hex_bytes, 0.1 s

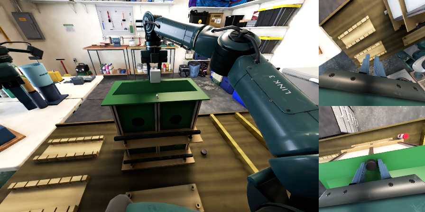R -24 185 497, 0 100 0, 99 0 15, 35. L -394 182 266, 1 100 0, 79 0 -62, 14. Base. Head -18 35. Camera 562, 0 58 81, 100 0 0

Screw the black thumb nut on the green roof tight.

8008008007FE803556AEC800800800800800800E06800800800800800
